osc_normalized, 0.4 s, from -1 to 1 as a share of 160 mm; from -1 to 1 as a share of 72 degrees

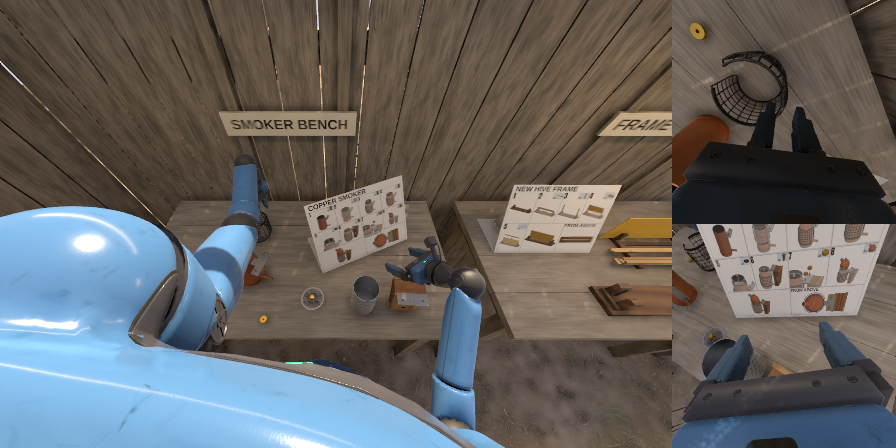R 510 -29 215, 42 64 -64, 84 -55 0, 94. L 577 575 144, 0 0 -100, 90 -43 0, 26. Base. Head 23 52. Camera 100 29 863, 57 24 -79, 39 -92 0

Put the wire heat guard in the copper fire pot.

[0.000, 0.000, 0.000, 0.000, 0.000, 0.000, -1.00, -0.001, 0.005, -0.196, -0.001, 0.002, -0.009, 0.45, 0.000, 0.000, 0.000, 0.000, 0.000]
